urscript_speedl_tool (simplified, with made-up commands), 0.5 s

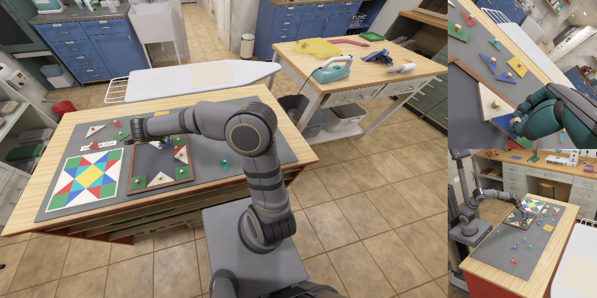R -250 503 406, -1 100 3, -9 -3 100, 7, tips 13 28 105, 18 47 106, 4 48 105. Base. Head -14 54. Camera 574, 0 81 58, 100 0 0

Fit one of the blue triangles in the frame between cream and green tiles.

speedl(in_tool([-0.003, 0.006, 0.053, 0.06, -0.03, -0.04]), a=5)
rq_move(255)
set_thumb([0.000, 0.000, 0.000])
set_index([0.000, 0.000, 0.000])
set_middle([0.000, 0.000, 0.000])
set_base([0.000, 0.000, 0.000])
set_head([0.00, 0.00])
